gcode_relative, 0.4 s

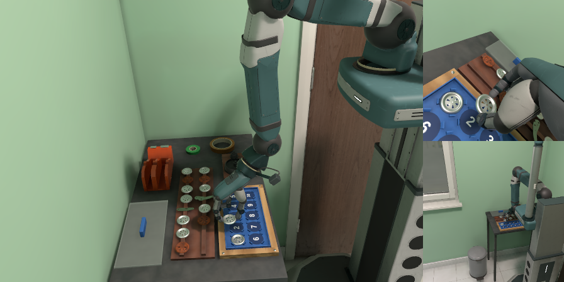R 482 149 880, 1 10 -100, 98 17 2, 20, tips 15 22 124, 15 70 125, 6 43 67. Base. Camera 510 860 1550, 1 -86 -51, -100 3 -6

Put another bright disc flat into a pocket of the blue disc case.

G91 G1 X-15.6 Y-3.1 Z-20.7 A0.0 B0.0 C0.0 S5.0
